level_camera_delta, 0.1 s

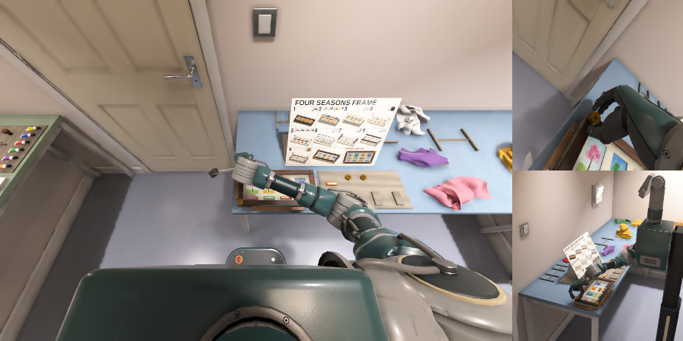R -66 657 348, -1 100 1, -14 -1 99, 29, tips 15 25 125, 23 69 126, 6 69 125, -10 40 66, -21 39 60. Base. Head 0 62. Camera 1493, 0 88 47, 100 0 0

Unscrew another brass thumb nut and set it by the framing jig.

R499500501500543499499t500500500i500500500m500500500l500500500
